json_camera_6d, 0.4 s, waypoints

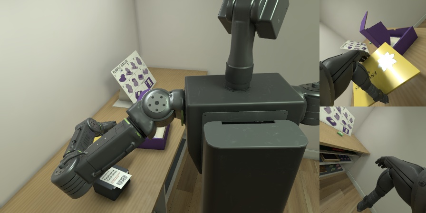R 473 51 1126, 1 56 83, -14 -82 55, 81, tips 13 -23 96, 17 101 96, 3 102 98, -11 102 95, -24 99 77. L -230 146 1105, 9 70 71, -35 69 -63, 81, tips 13 21 97, 18 -100 97, 3 -100 99, -11 -100 96, -24 -92 83. Base. Camera 1629, -7 -85 -53
{"right": {"position": [0.473, 0.051, 1.126], "rotation": [-0.990, 0.124, -0.065, -0.139, -0.823, 0.551], "gripper": 0.081, "thumb": [0.013, -0.023, 0.096], "index": [0.017, 0.101, 0.096], "middle": [0.003, 0.102, 0.098], "ring": [-0.011, 0.102, 0.095], "little": [-0.024, 0.099, 0.077]}, "left": {"position": [-0.230, 0.146, 1.105], "rotation": [0.934, 0.191, -0.301, -0.345, 0.691, -0.635], "gripper": 0.081, "thumb": [0.013, 0.021, 0.097], "index": [0.018, -0.100, 0.097], "middle": [0.003, -0.100, 0.099], "ring": [-0.011, -0.100, 0.096], "little": [-0.024, -0.092, 0.083]}, "base": [0.000, 0.000, 0.000]}

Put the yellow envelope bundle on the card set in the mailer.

{"right": {"position": [0.472, 0.051, 1.126], "rotation": [-0.990, 0.124, -0.065, -0.139, -0.823, 0.551], "gripper": 0.081, "thumb": [0.013, -0.024, 0.096], "index": [0.017, 0.102, 0.097], "middle": [0.003, 0.101, 0.098], "ring": [-0.011, 0.102, 0.095], "little": [-0.024, 0.098, 0.077]}, "left": {"position": [-0.227, 0.146, 1.106], "rotation": [0.934, 0.186, -0.305, -0.345, 0.697, -0.629], "gripper": 0.081, "thumb": [0.010, 0.015, 0.099], "index": [0.018, -0.087, 0.103], "middle": [0.003, -0.091, 0.102], "ring": [-0.010, -0.093, 0.099], "little": [-0.024, -0.092, 0.083]}, "base": [0.000, 0.000, 0.000]}
